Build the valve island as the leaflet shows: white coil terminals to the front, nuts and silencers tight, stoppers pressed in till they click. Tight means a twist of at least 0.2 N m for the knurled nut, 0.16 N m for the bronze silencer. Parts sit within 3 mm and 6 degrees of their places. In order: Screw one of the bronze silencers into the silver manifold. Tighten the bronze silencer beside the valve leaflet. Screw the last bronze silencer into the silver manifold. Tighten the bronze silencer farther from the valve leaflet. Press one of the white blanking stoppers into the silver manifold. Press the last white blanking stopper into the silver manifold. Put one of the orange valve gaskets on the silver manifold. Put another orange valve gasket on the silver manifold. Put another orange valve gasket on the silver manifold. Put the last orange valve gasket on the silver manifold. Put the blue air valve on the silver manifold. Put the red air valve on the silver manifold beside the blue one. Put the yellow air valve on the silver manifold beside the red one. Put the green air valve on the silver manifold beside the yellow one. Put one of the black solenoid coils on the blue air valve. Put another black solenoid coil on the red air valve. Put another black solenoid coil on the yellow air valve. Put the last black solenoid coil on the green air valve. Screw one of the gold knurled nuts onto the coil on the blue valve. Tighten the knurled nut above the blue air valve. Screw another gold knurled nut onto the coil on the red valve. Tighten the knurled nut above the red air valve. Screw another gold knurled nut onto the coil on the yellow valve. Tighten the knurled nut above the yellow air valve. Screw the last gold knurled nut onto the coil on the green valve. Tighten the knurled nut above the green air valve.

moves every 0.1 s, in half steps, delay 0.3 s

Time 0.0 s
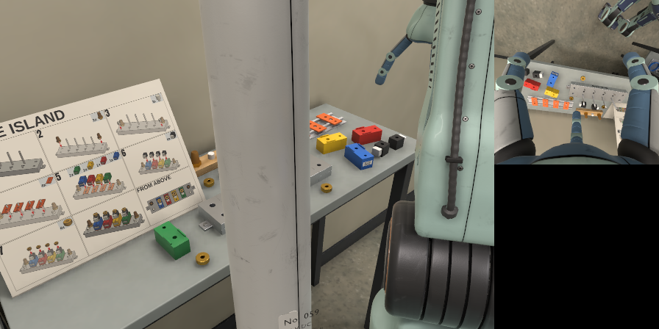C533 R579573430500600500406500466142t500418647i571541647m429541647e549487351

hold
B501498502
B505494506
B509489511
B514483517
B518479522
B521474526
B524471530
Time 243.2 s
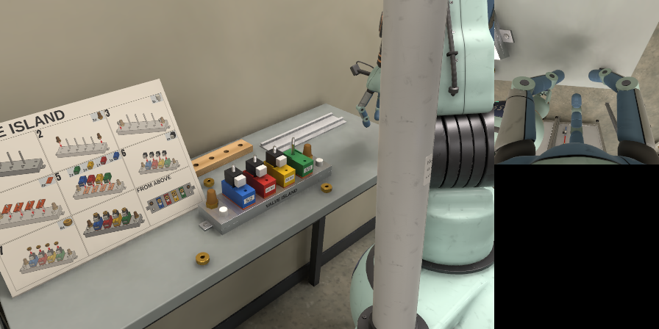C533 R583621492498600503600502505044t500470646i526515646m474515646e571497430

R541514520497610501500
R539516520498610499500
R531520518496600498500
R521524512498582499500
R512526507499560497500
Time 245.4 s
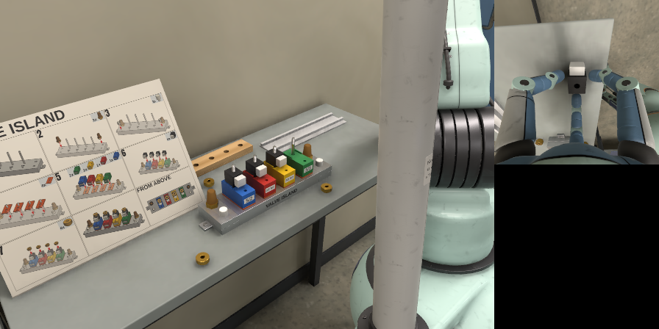C533 R598639499500600500510500401044t500470646i526515646m474515646e579510446

hold
Rt500504500i496498500m504498500
Rt500504500i496498500m504498500
Rt500504500i496498500m504498500
Rt500504500i496498500m504498500
Rt500499500i501500500m504498500
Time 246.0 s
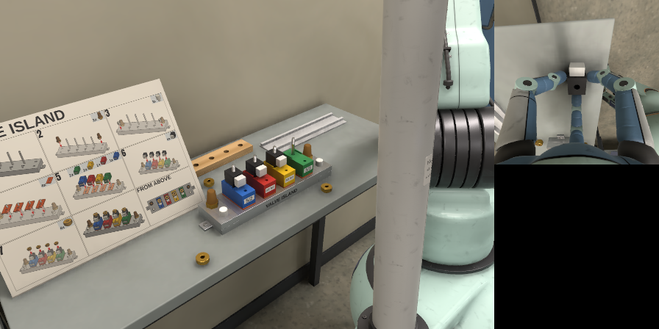C533 R598639499500600500510500401036t500474646i522513646m477513646e579510446

Rm504498500
Rt500503499i496497498m503498499
Rt500509497i489494496m508495496
Rt500511496i486492494m510494494
hold
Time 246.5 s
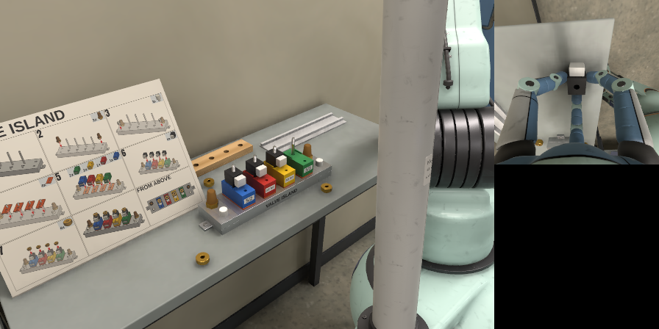C533 R598639499500600500510500401031t500475647i522512647m482510647e579510446

Ri489492495
hold
R500496500
R500484500m509496496
R500474500
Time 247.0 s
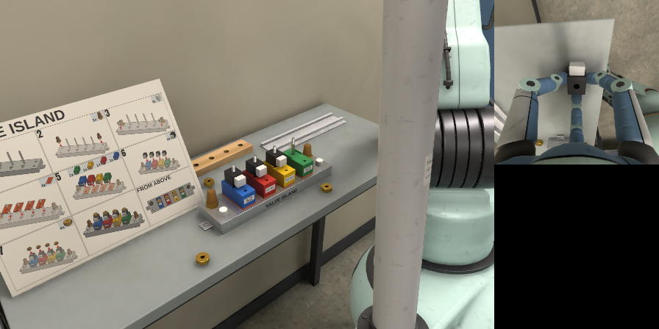C533 R598639499500600500510500401026t500478646i519512646m484509645e579510446

R500472500
R500474500t500510496i488492494
R500484500t500511496i486491493m511494495
Rt500512495i485490492m512493494
R500500500t500513495i484489492m513493494
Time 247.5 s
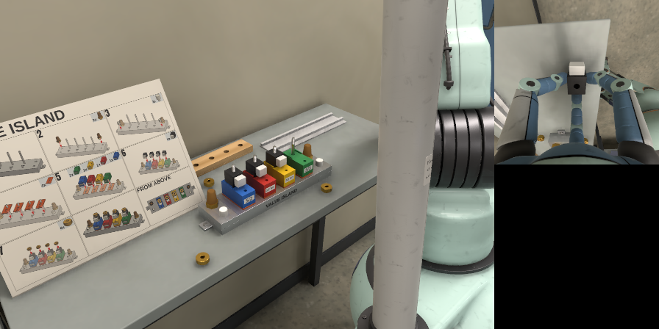C533 R598634499500600500510500401026t500478646i519512646m484510645e579507443

hold
R498498499500498500500
R496490498500484500500
R491480496500466500500
R476470490500440500500
R461466480500418500500
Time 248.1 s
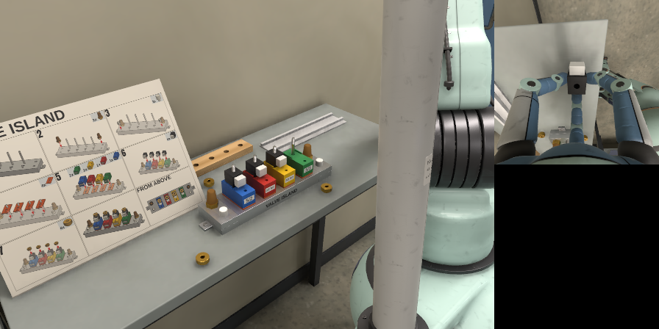C533 R598633499500600500513500401026t500478646i519512646m484509645e578506442

R449466477500402500500
R445472476498398499500
R441476474498394499500
R440478473500394500500
R442478472499398502500
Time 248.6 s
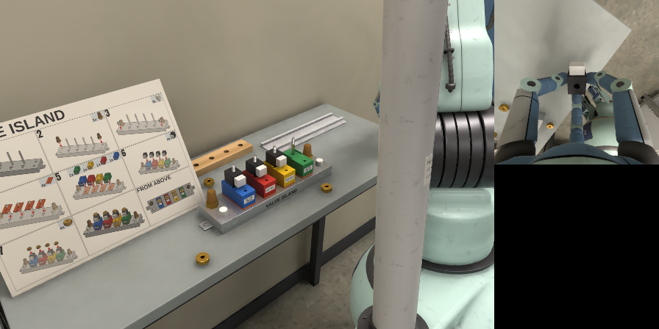C533 R589624495500600500574499433026t500478646i519512646m484509645e572500434

R440478472497396501500
R440478473497394501500
R440480473497396501500
R440480473497396501500
R440480473497396501500
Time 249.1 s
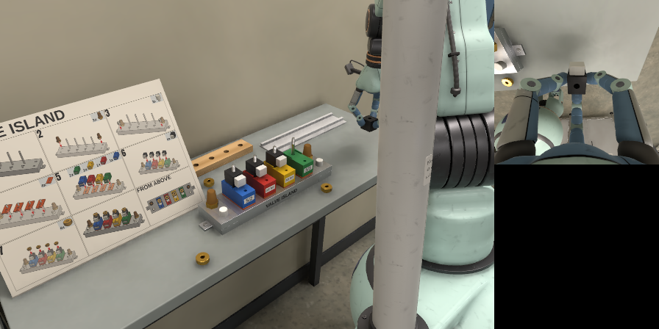C533 R572618487501600500596499528026t500478646i519512646m484509645e565494424

R441478474497398501500
R442478472497396501500
R440480473497394503500
R441480474495398502500
R441480474496398500500
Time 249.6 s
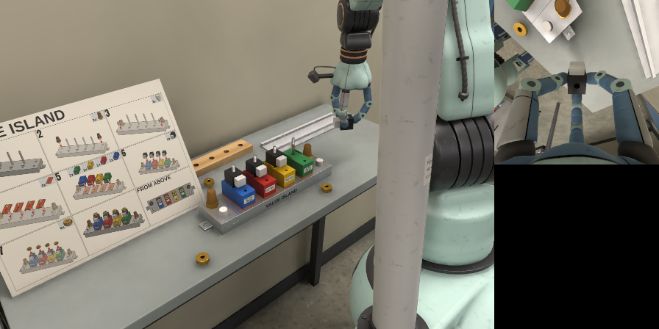C533 R555612480502600499528500596025t500478646i519512646m485509645e560490415

R440478473497394503500t500513494i484488491m511494494
R440480473497396503500
R440482473497398503500
R440486473497398503500
R441492474497400503500
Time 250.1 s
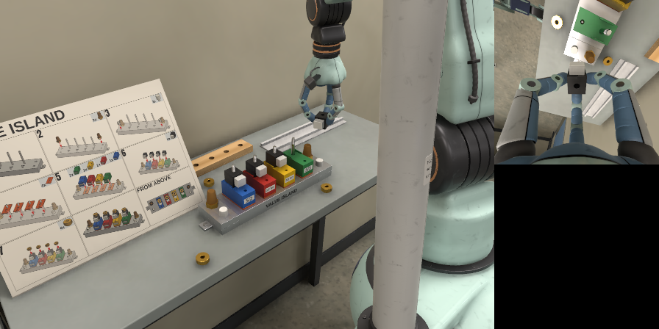C533 R538607472503600498433503575025t500478646i519512646m485509645e557489409

R452504479497414503500
R471518487497436501500
R485522494497462501500
R495518496
R501510498500498500500
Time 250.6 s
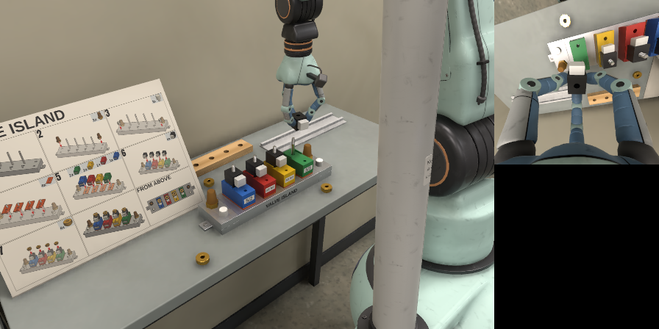C533 R523605466503600498400503495025t500478646i519512646m485509645e554489407

hold
hold
hold
hold
R502504501499500502500
R502508501
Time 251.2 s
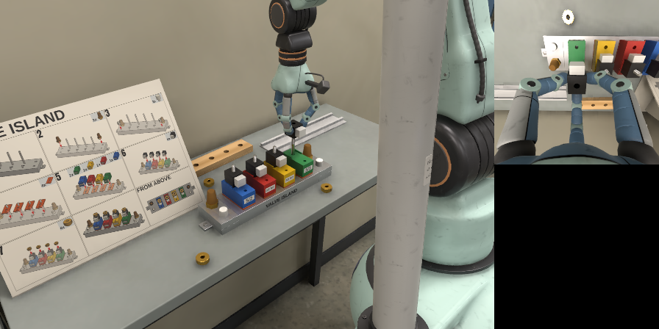C533 R522609465503600498401503484025t500478646i519512646m485509645e553489409

R502508501
R499506502
R498508499i484487491m511494495
R500510500
R500512500
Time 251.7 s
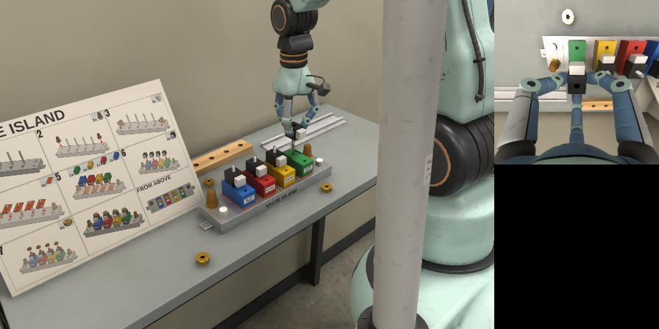C533 R523610465503600497401502484025t500478646i519512646m485509645e553490410

R500514500
R500516500
R500514500
R500510500
R500506500
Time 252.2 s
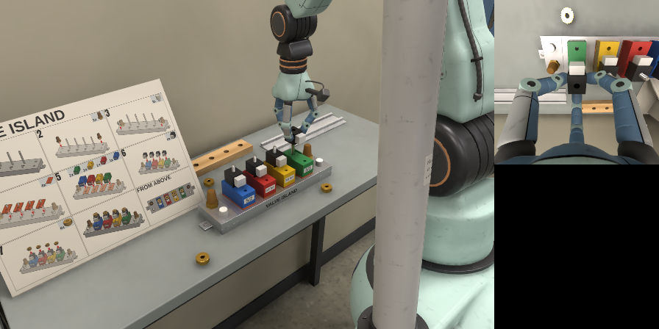C533 R522614465503600497401502484025t500478646i519512646m485509646e551491412

R500504500
hold
hold
hold
R500506500
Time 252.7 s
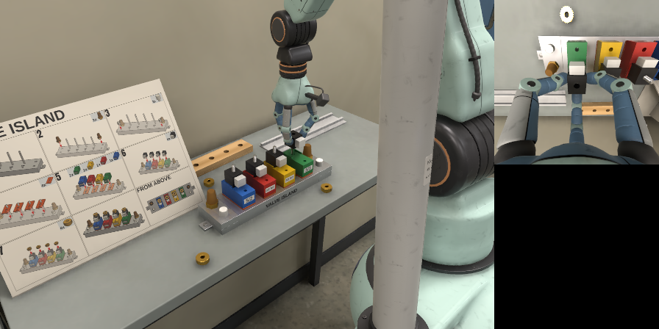C533 R522616465503600497401502484025t500478646i519512646m485509646e551492413

R500514500
R500518500i484486490m510495495
R500520500
R500516500
R500512500
R500512500
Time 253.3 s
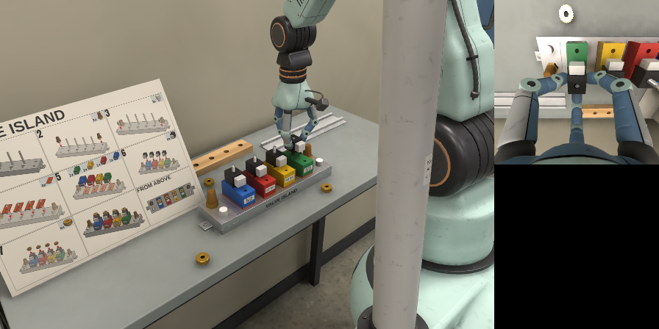C533 R522620465503600497401502484025t500478646i519511646m485510645e549493415

R500510500
hold
hold
R500502500t500510496i488490494m507496497
Rt500504499i496496498m502499499
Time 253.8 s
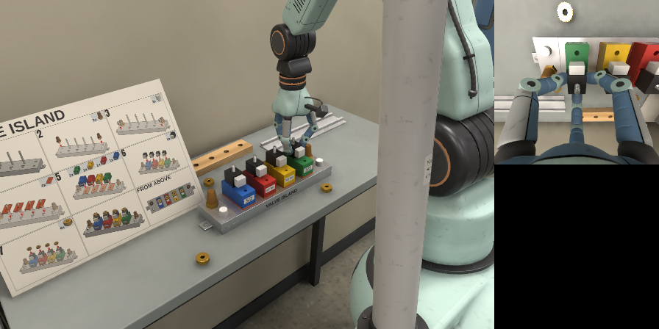C533 R522623465502600497401502484027t500478646i520512646m484510646e548494417

Rt500499500i501500500m499501500
Rt500497500i503501500m497502500
Rt500497500i503501500
Ri502501500m498501500
hold
Rt500499500m496502501
Rm496502501
hold
Rm498501500
Rm498500500
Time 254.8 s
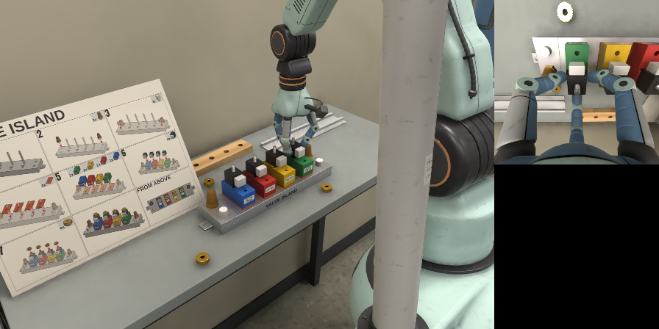C533 R522623465502600497401502484035t500474647i523513646m480512646e548494417

hold
R500496500
R500480500
R500464500500498500500t500499500
R503454497500484500500
R510454493501466503500
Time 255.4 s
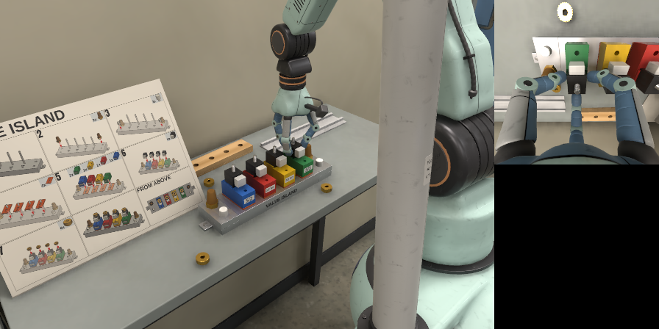C533 R522621465502600497401502484037t500474647i523513646m477513646e549493416

R524468480501438503500
R541486468501412503500
R547500462501400503500
R550508461501404503500
R551518459499430502500
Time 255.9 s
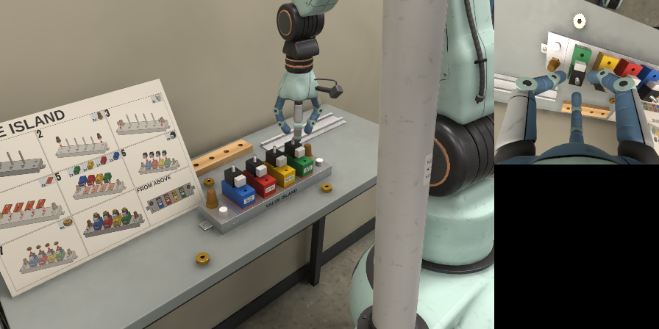C533 R527612461501600499419500442038t500473647i523514646m477513646e555488406

R552528457500458500500
R541542468501482498500
R527558479
R512566492500500500500
R503566497
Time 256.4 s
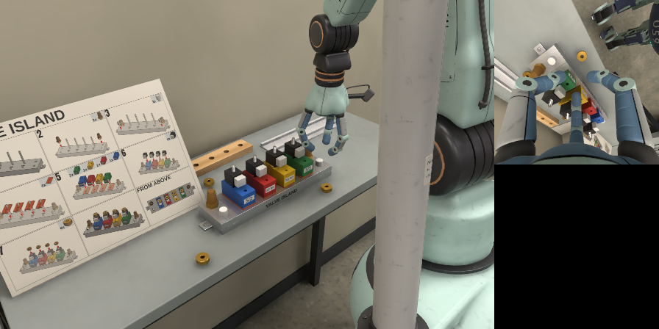C533 R541618450500600500462500407038t500473647i523514646m477513646e559486401

R501548498
R500526500
R500512500
hold
hold
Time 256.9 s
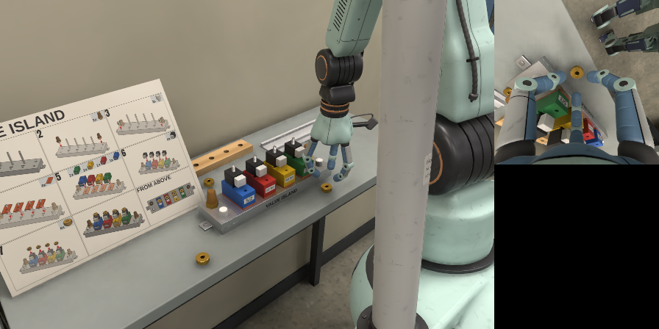C533 R542632449500600500462500407038t500473647i523514646m477513646e554491414

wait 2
R498512499
R496524498
R498530499
R500530500
R500526500
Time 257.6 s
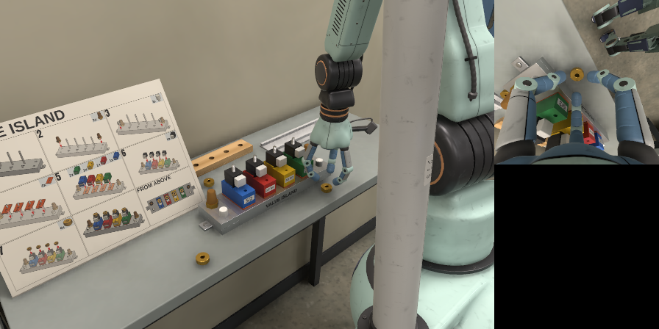C533 R542636449500600500462500407038t500473647i523514646m477513646e553493417

R500516500
R500508500
hold
hold
Rt500505500i496497500m504498500
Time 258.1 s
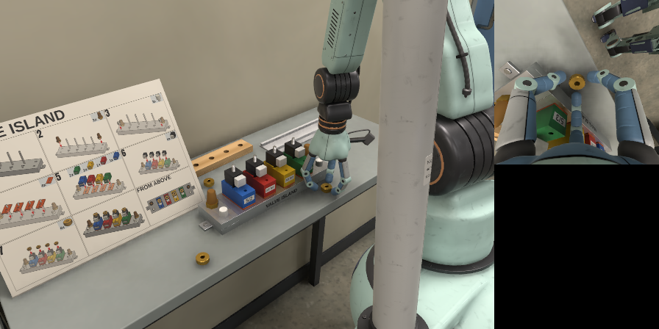C533 R542641449500600500462500407038t500473647i523514646m477513646e550496423

hold
Rt500505500i496497500m504498500
Rt500505500i496498500m504498500
Rt500505500i496498500m504498500
Rt500505500i496498500m504498500
Rt500499500i495497500m504498500
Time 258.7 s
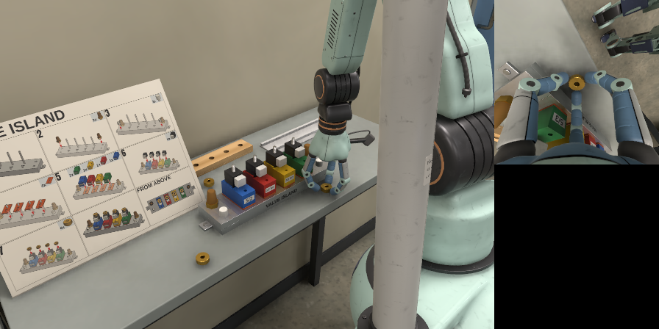C533 R542641449500600500462500407028t500478647i519511647m480511646e550496423

Rt500501499i498499499m501499499
Rt500505498i494497497m505497497
Rt500509496i491495494m509495495
Rt500510496i489494494m511494495
R500498500
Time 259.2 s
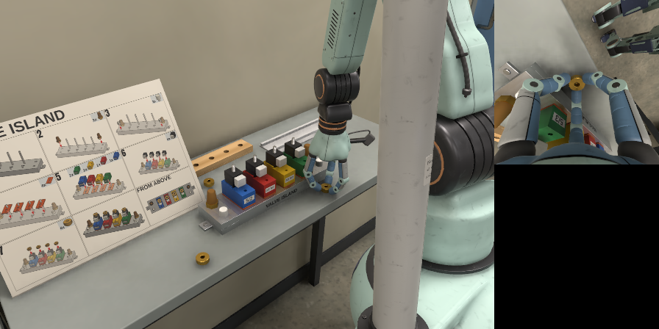C533 R542641449500600500462500407022t500481647i516509647m483509646e550496423

R500494500i490494495
R500486500m511494495
R500476500
R500472500
R500476500
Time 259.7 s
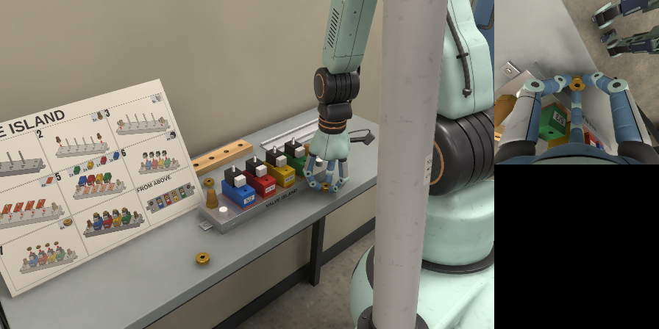C533 R542640449500600500462500407020t500483646i515509646m484509646e551495421

R500484500
hold
hold
hold
R500484500
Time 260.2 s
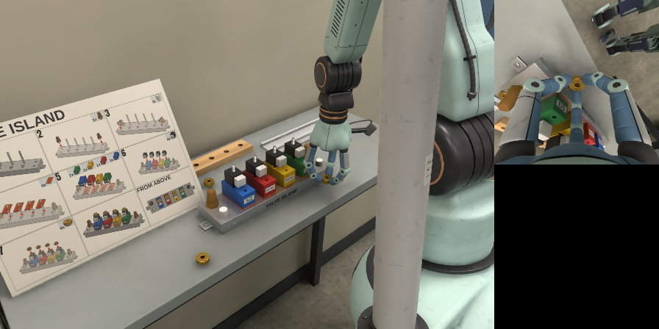C533 R542635449500600500462500407020t500483646i515509646m484509646e553492416

R496464500
R476450494
R453446488
R427448483
R407450479498494499500
R399456475497466501500
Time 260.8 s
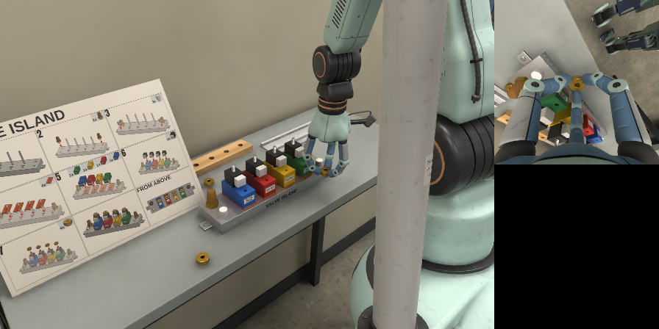C533 R538626448500600500462500407020t500483646i515509646m484509646e556488406

R398458475499434502500
R398460475499412502500
R399462475499402502500
R403468477497404501500
R409476478497410501500
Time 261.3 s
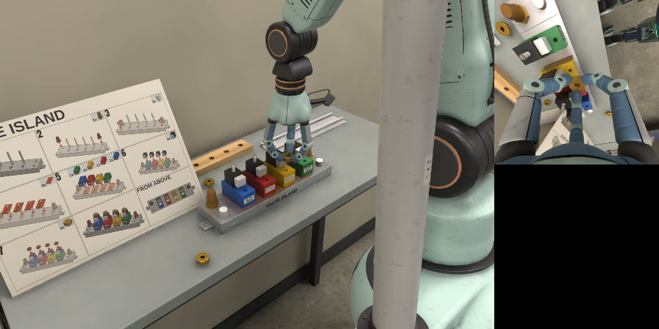C533 R512613442501600501495501400020t500483646i515509646m484509646e554487400

R431496483499426502500
R455514489499448502500
R477520497499472502500
R494518499
R502512501
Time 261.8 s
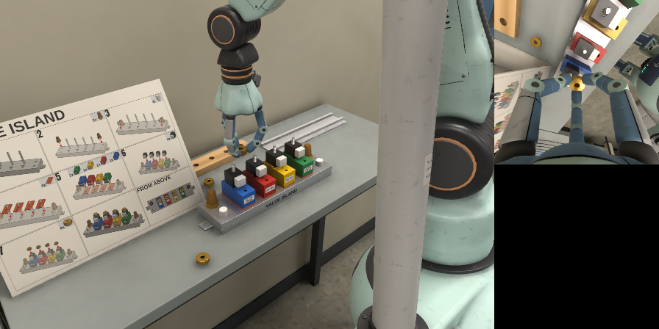C533 R490608436501600501568500427020t500483646i515509646m484509646e545489402

R502504501499500502500
R500500500
hold
hold
R498504499
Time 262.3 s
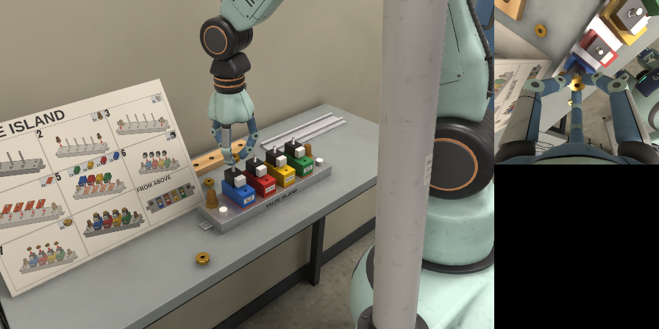C533 R488611436500600500574500433020t500483646i515509646m484509646e544490403

R496508498
R496510498
R498510499
R501510498
R502510501
R500510500
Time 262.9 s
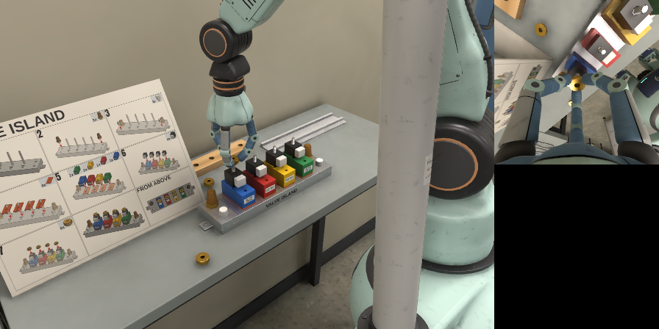C533 R487613436500600500574500433020t500483646i515509646m484509646e542491403

R500512500t500508497i490495496m511493494
R500510500
R500508500
hold
hold
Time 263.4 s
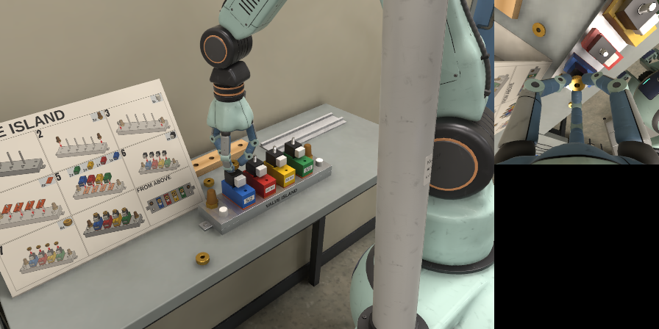C533 R487616436500600500574500433020t500483646i516509646m484509646e541492405

R500502500500530500500
R501502498500562500500
R501502498498590499500i489496495
R500502500498608499500
R498502499500614500500
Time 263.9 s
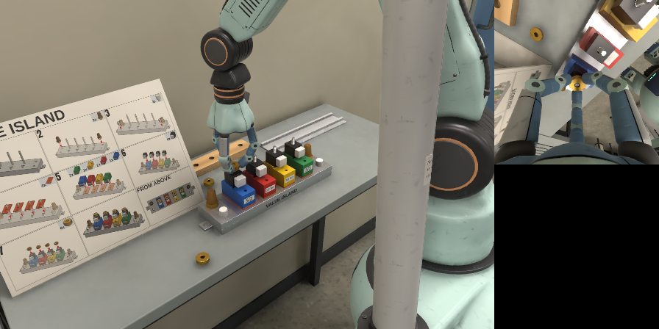C533 R488616436500600500557501418020t500483646i516508646m485510646e541492404

R498502499500616500500
R498502499498618499500i488497495m509492495
R498502499498616499500
R498502499500618500500
R498502499500616500500
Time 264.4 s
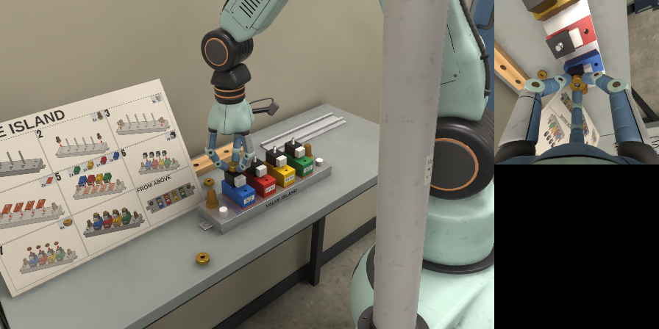C533 R488616436500600500456500410020t500483646i517508646m485509646e541492405

R498502499500618500500
R497502501500616500500i488498495m509492495
R497502501500618500500
R497502501499616502500
R497502501499616502500
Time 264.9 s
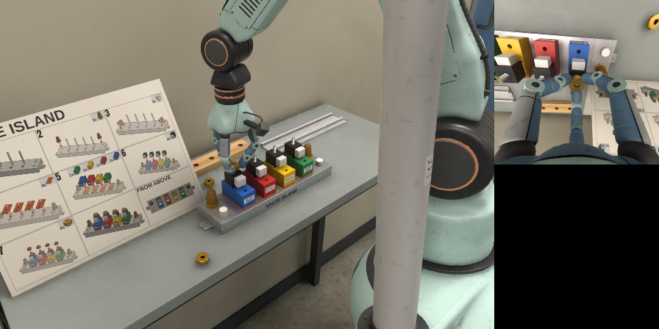C533 R488616436500600500400500500020t500483647i516508646m485509646e541492405

R497502501498618499500
R497502501498616499500
R499502502500616500500
R499502502500618500500
R499502502500618500500
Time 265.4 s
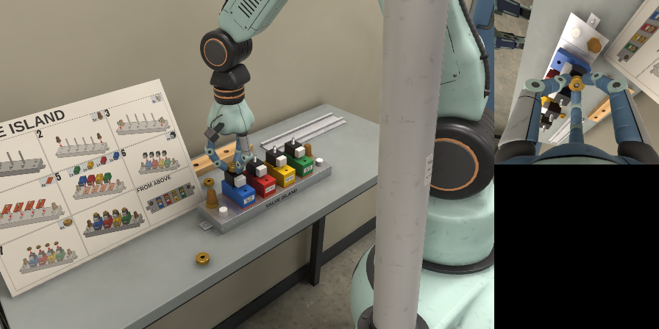C533 R488616436500600499455501589020t500482647i515509646m484508646e540492405

R499502502500616500500
R499502502500616500500
R500502500500616500500
R500502500500614500500
R500502500501616498500
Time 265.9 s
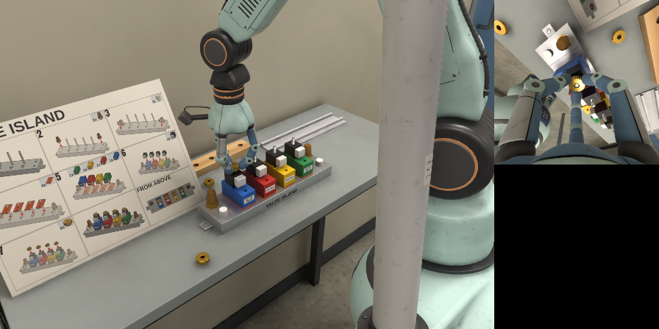C533 R487616436500600499560501580020t500483647i515509646m483508646e540492405

R500502500501612498500
R500502500500598500500
R500502500500574500500t500506497i493497497m508495496
R501502498500544500500t500502499i497499499m503498499
R501502498500518500500t500499500i501501500m499500500
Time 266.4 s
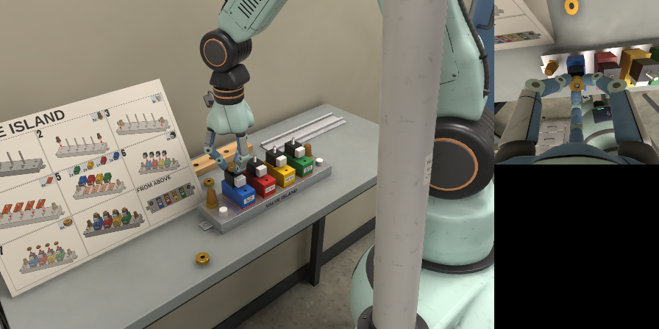C533 R487616436500600500599500489020t500483646i515509646m483509646e540492405

Rt500497500i502502500m497501500
Rt500495500i503503500m495502500
Rt500493500i505503500m495503500
Rt500495500i504502500m497502500
R500500500500496500500t500498500
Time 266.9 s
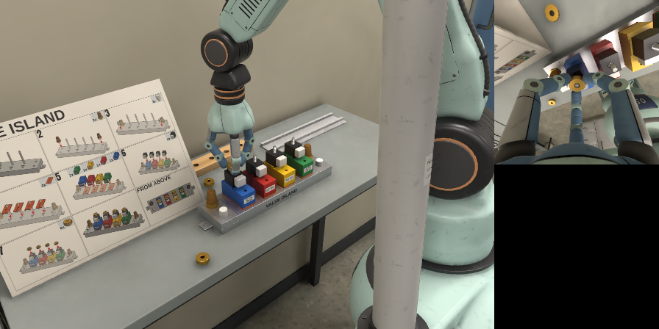C533 R488617436500600500595500469026t500479646i518511646m481510646e540492405

R500498500500472500500
R500496500500440500500
R500498500500412500500
R500500500500394500500
R499500502500386500500
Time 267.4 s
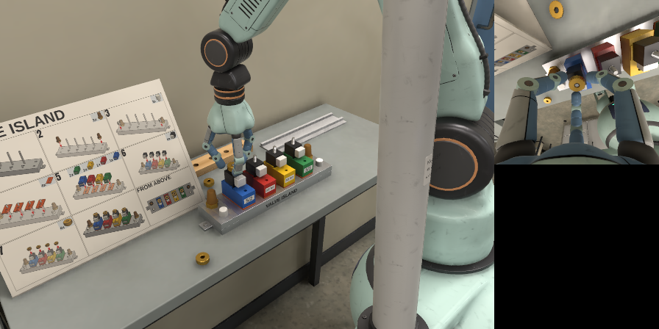C533 R488616436500600500600500491034t500475646i522513646m478512646e541492405

R499500502500382500500
R500500500500384500500
R500500500499384502500
R500500500499386502500
R500500500502386501500
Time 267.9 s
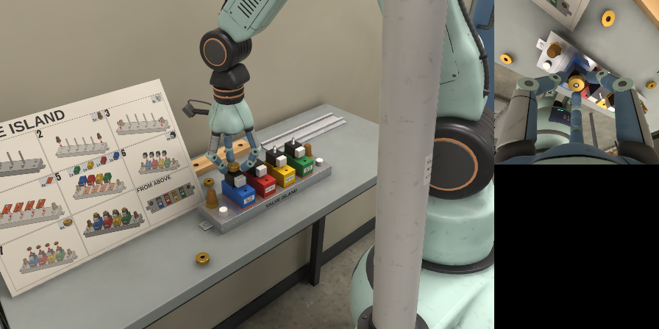C533 R488616436500600500555500583034t500475646i522513646m478512646e540492405

R500500500502384501500
R500500500500384500500
R500500500500386500500
R500500500500384500500
R500500500500384500500
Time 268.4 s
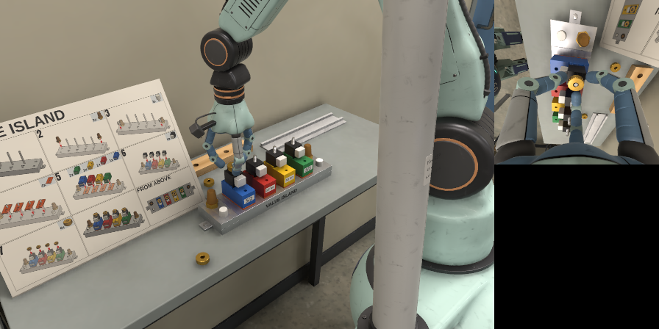C533 R488616436500600500451500587034t500475646i522513646m478512646e541492405

R500500500500384500500
R500500500500384500500
R500500500500386500500
R500500500502384501500
R500500500502386501500
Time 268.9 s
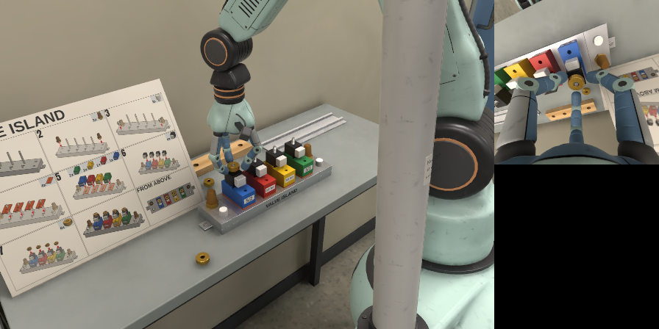C533 R488616436500600500400500495034t500475646i522513646m478512646e541492405

R500500500500384500500
R500500500500384500500
R500500500500382500500
R500500500502384501500
R500500500502386501500
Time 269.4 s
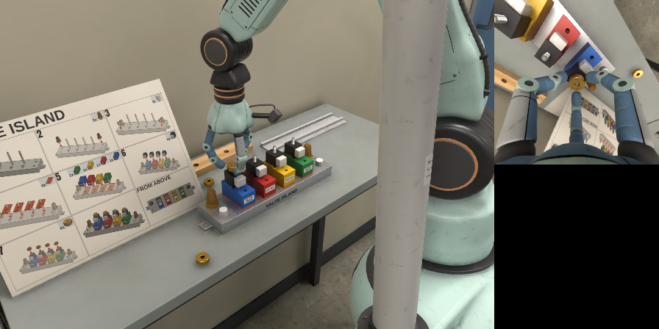C533 R488616436500600500460500408034t500475646i522513646m478512646e541492405

R500500500500386500500
R500500500500404500500
R500500500500426500500t500505500i496498500m504499500
R500500500500456500500
R500500500500484500500t500505500i496498500m503498500
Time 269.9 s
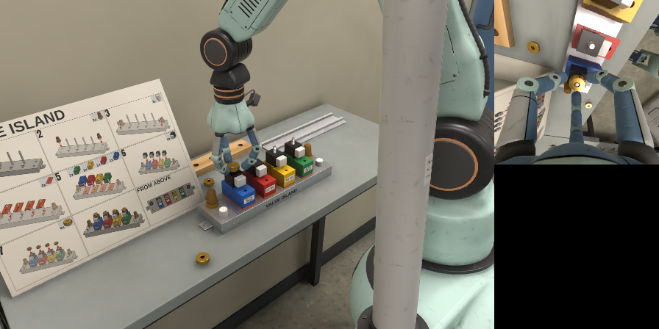C533 R488616436500600500559500419034t500475646i522513646m478512646e541492405

Rt500505500i496497500m503498500
R500500500500500500500t500505500i496497500m503498500
Rt500505500i496497500m504498500
Rt500502499i497498499m502499499
R500502500500504500500t500505497i493496496m507496497
